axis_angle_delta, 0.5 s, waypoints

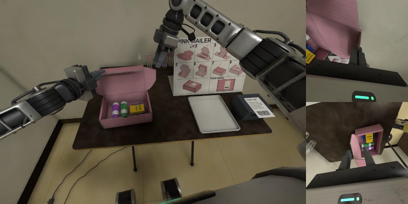R 553 -128 237, -1 34 -94, -100 4 2, 36. L 540 103 224, 82 -53 -23, 27 -1 96, 2. Base. Head -12 50. Camera 115 -16 510, 63 -13 -77, -21 -98 0

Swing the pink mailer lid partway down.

right position: 0.0 0.0 0.0
left position: -0.5 0.0 1.3; rotation: 0.05 1.00 0.00 16.3; gripper: 4.2
base: 0.0 0.0 0.0
